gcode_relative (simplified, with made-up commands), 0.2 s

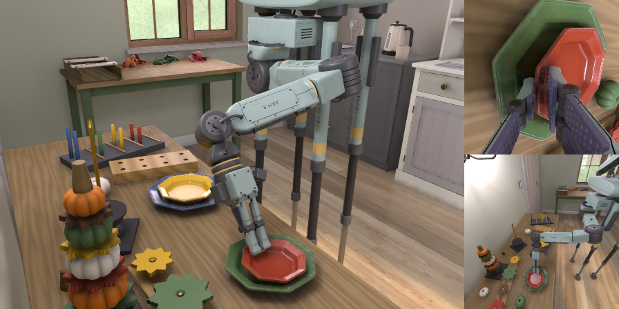R 691 420 38, 4 58 -81, 5 81 58, 12. Base. Camera 1159 877 499, -61 -69 -38, -75 66 0

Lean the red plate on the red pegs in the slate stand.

G91 G1 X0.0 Y-3.9 Z24.5 A-0.1 B-0.1 C0.3 S0.3
